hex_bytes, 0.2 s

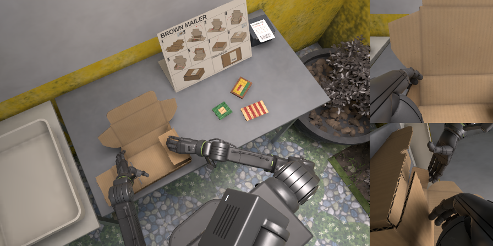R -34 1186 361, -39 75 54, -92 -33 -21, 58, tips 13 4 104, 18 75 105, 3 75 105, -11 75 102, -23 75 92. L -194 1180 279, 49 78 38, 72 -12 -68, 81, tips 13 31 89, 18 -110 89, 4 -111 91, -11 -111 87, -26 -105 69. Base. Camera 2050, 0 93 36, 100 0 0

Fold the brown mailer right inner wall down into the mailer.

8008008008008008004DF8008008008008008008008008008008008008008008007AC89882A80B7F9854000800800800800800800800800800800800800800800800800800800
